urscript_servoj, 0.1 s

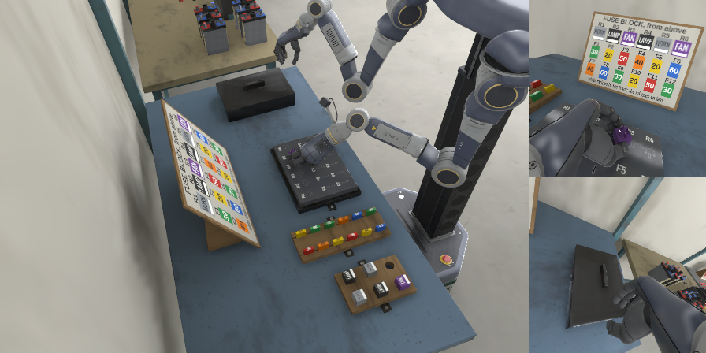R joints 19 27 29 117 -3 -105 -17, 383 -450 167, 0 1 -100, 83 -56 0, 30, tips 15 25 124, 21 69 125, 4 69 125, -12 70 122, -28 72 109. L joints -39 10 -5 94 -33 -60 100, 497 -70 65, 40 -57 -72, -82 -58 0, 23, tips 15 -28 124, 23 -65 125, 6 -65 125, -10 -41 57, -22 -41 52. Torso joints 589. Base. Camera 785 795 993, -13 -65 -75, -95 29 -8
servoj([0.3286, 0.4672, 0.5085, 2.0471, -0.0592, -1.8328, -0.2966]) # right
rq_move(176) # right
set_thumb([0.015, 0.025, 0.124]) # right
set_index([0.021, 0.069, 0.125]) # right
set_middle([0.004, 0.069, 0.125]) # right
set_ring([-0.012, 0.070, 0.122]) # right
set_little([-0.028, 0.072, 0.109]) # right
servoj([-0.6850, 0.1818, -0.0789, 1.6341, -0.5827, -1.0481, 1.7454]) # left
rq_move(195) # left
set_thumb([0.015, -0.028, 0.124]) # left
set_index([0.023, -0.065, 0.125]) # left
set_middle([0.006, -0.065, 0.125]) # left
set_ring([-0.010, -0.041, 0.057]) # left
set_little([-0.022, -0.041, 0.052]) # left
set_torso([0.589])
set_base([0.000, 0.000, 0.0000])

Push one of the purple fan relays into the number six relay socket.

rq_move(174) # right
set_thumb([0.015, 0.024, 0.124]) # right
set_index([0.021, 0.070, 0.126]) # right
set_middle([0.004, 0.070, 0.125]) # right
servoj([-0.6795, 0.2086, -0.0854, 1.6524, -0.5662, -1.0976, 1.6488]) # left
rq_move(234) # left
set_thumb([0.017, -0.049, 0.117]) # left
set_index([0.022, -0.054, 0.122]) # left
set_middle([0.006, -0.056, 0.121]) # left
set_ring([-0.010, -0.042, 0.056]) # left
set_little([-0.021, -0.041, 0.052]) # left
